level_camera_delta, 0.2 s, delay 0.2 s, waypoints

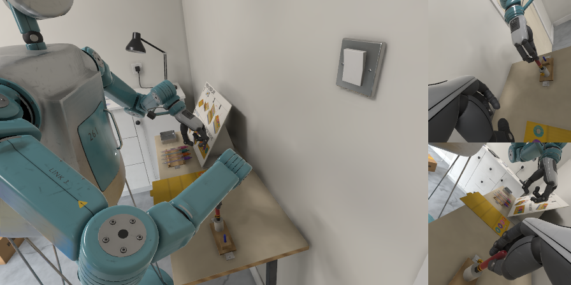R -34 499 561, -2 100 6, -26 -6 96, 5, tips 15 37 124, 24 57 126, 6 57 125. L -98 431 778, 7 100 -3, -88 7 47, 11, tips 17 -28 106, 17 -66 108, 6 -44 74. Base. Camera 1353, -4 47 88, 100 8 0

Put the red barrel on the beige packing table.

R500498502500393501495t500507498i499495498m500497498 L501499500500500500501t500501500i499500500m500500501 B500500500
